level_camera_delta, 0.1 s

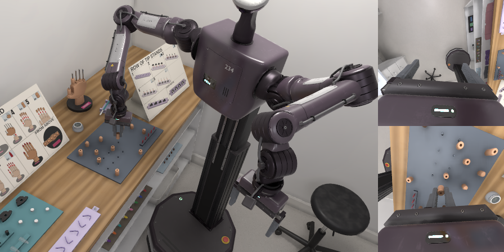R -149 1122 1149, 0 100 0, -100 0 5, 17. L 277 739 511, 0 100 0, -72 0 70, 110. Base. Camera 2064, 10 66 74, 99 -15 0

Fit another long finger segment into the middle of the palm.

R438485505500507500484 L499500500
